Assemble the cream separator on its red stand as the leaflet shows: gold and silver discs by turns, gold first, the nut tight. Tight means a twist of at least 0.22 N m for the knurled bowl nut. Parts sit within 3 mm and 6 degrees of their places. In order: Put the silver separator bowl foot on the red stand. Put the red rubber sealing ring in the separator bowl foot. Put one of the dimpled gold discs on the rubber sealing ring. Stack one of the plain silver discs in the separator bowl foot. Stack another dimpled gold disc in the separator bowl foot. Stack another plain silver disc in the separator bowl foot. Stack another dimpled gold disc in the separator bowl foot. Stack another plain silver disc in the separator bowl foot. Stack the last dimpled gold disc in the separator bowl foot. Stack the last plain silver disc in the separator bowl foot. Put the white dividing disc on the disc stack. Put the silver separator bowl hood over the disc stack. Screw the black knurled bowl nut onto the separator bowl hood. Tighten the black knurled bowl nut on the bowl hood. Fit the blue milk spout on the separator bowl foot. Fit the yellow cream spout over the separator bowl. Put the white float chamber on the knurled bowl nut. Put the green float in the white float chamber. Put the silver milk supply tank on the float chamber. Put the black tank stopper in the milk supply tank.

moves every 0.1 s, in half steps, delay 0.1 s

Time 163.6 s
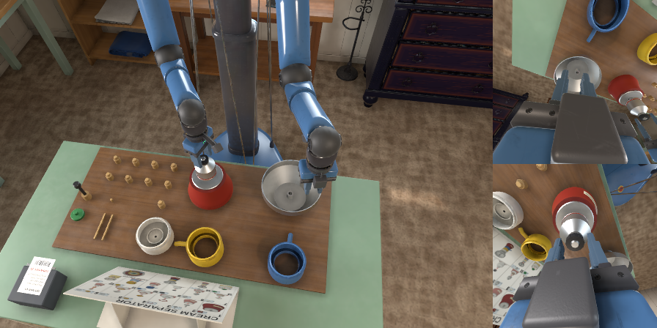C557 R450746414500600500551501586047e423701488 L535732375500600500400500492026e525694451

R457458521500480500500 L490518458500476500500
R435474531502470499500 L486520449500472500500
R426494537502466499500 L486522447500468500500
R424508540500464500500 L488522447498468501500
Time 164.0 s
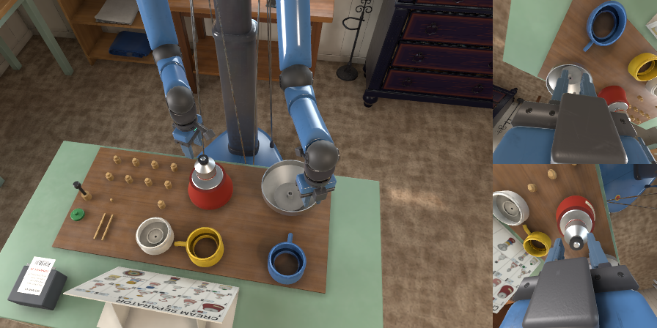C557 R442737418500600500539500592047e420702492 L533736366500600500403500475026e525689444

R424510540501464502500 L488522447498468501500
R425510539501464502500 L487520451498470501500
R425510539501464502500 L489518455497474499500
R423510538501464502500 L493514464499480498500
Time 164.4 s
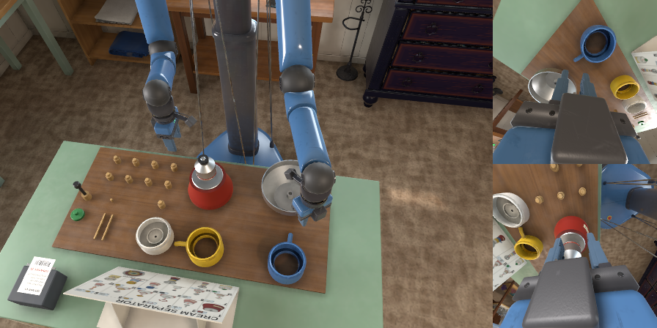C557 R425739427501600500512500599047e415704502 L530741354500600500412500452026e524681434

R423510538500464500500 L495508478500486500500
R425512537500464500500 L497504488
R425512539499464503500
R424512540499464503500
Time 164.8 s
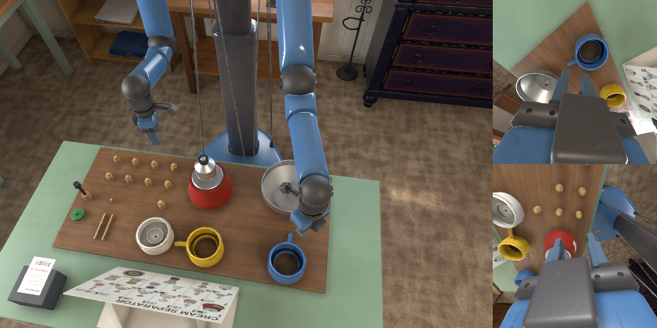C557 R408742435501600500484500599047e413705512 L529743348500600501418501443026e524675427

R424514540501464502500 L501498502
R425514537501466502500
R425512537501466502500
R425512537501464502500
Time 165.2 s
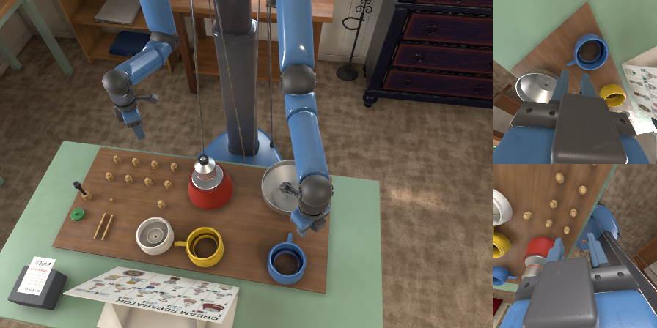C557 R391744444501600500457501590047e415705518 L529743348500600500418500443026e524675428

R423512538501464502500
R423512538501464502500
R425512537501464502500
R423510538501464502500
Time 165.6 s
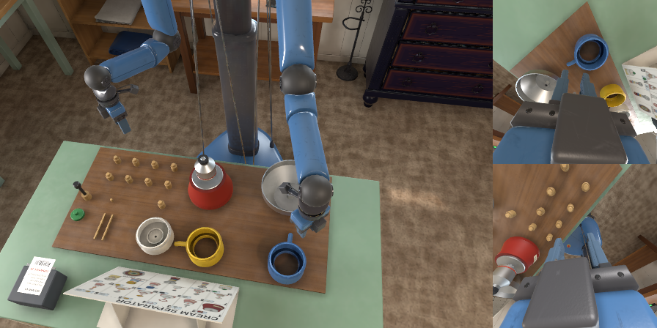C557 R374747452501600500434501575047e416705518 L529743348500600500418500443026e524675428

R422510536501464502500
R424510536501466502500
R429510533501468502500
R442508527501474502500
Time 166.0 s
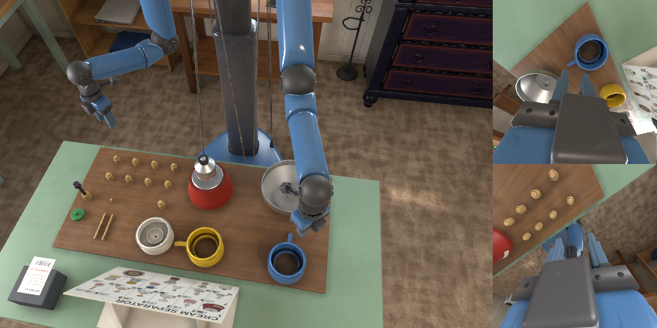C557 R355750461501600500415501552047e413705513 L529743348500600500418500443026e524675428

R462504519501482502500
R480502509501490502500
hold
hold
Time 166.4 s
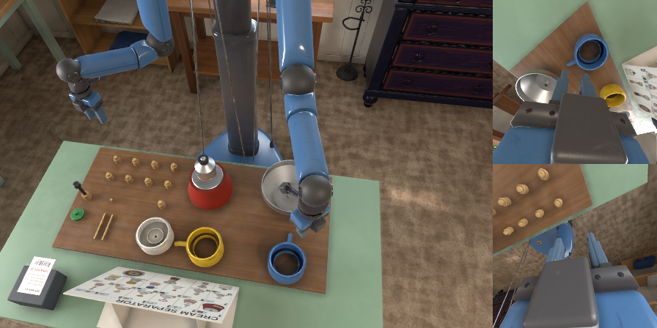C557 R348751465501600500409501541047e411705512 L529743348500600500418500443026e524675428

hold
hold
hold
R499502498
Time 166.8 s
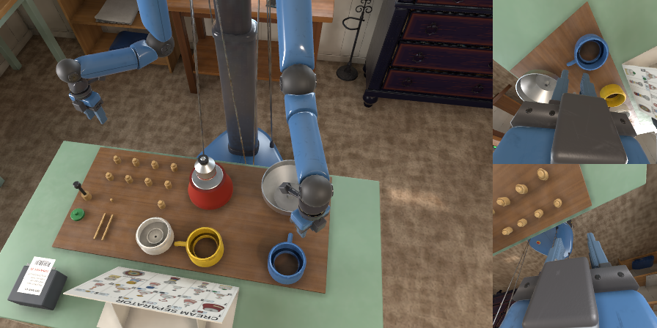C557 R348751465500600500409500541047e411705512 L529743348500600500418500443026e524675428

hold
hold
hold
R501504502 L500502500
R501512502e500512500 L500512500e500514500
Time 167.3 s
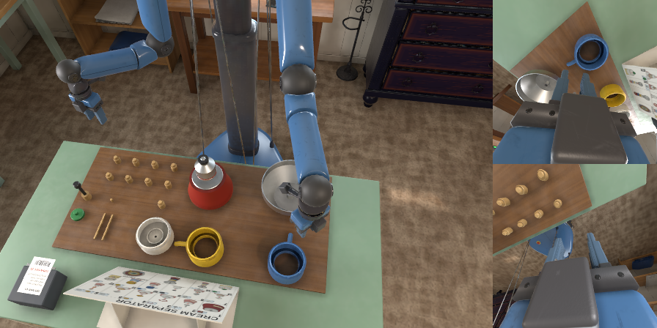C557 R348751464500600500409500541047e411705512 L529743348500600500418500443026e524675428

R500526500e500528500 L500526500e501530502
R500538500e500538500 L500538500e501540502
R500546500e500540500 L500546500e500540500
R500548500e501540502 L500548500e500540500
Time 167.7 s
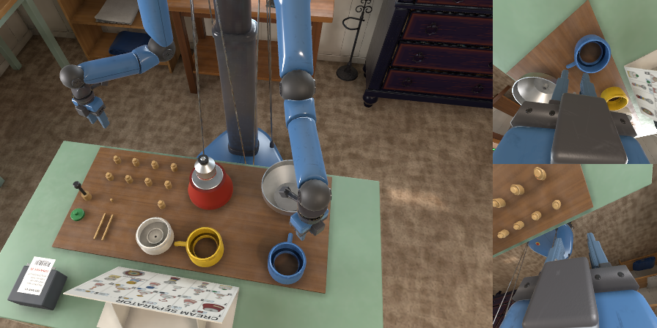C557 R348758465500600500409500541047e411710512 L529750348500600500418500443026e524681428

R500546500e500540500 L500546500e500540500
R500542500e500540500 L500540500e500540500
R500538500e500540500 L500538500e500540500
R500538500e500540500 L500538500e500540500
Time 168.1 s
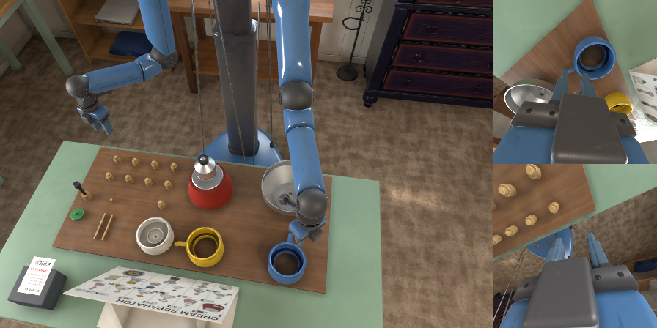C557 R348769464500600500409500541047e411719512 L529761348500600500418500443026e524689427

R500538500e500540500 L500538500e501542502
R500540500e500540500 L500540500e501542502
R500538500e500540500 L500540500e500542500
R500538500e500540500 L500538500e500542500
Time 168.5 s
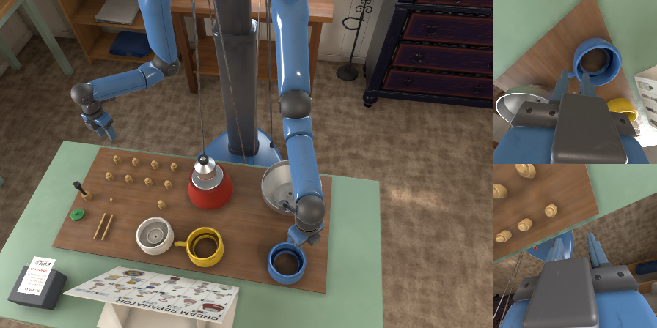C557 R348779464500600500409500541047e411731512 L529771348500600500418500443026e524701427

R500540500e500540500 L500538500e501542502
R500534500e500540500 L501534502e501542502
R500524500e499536498 L501524502e499540503
L500510500
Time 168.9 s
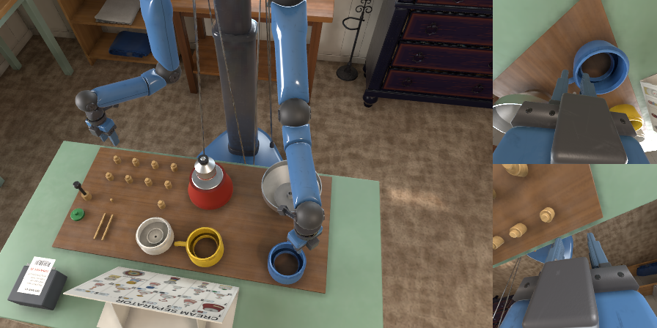C557 R348786464500600500409500541047e411738512 L529778348500600500418500443026e524708428

hold
hold
hold
hold
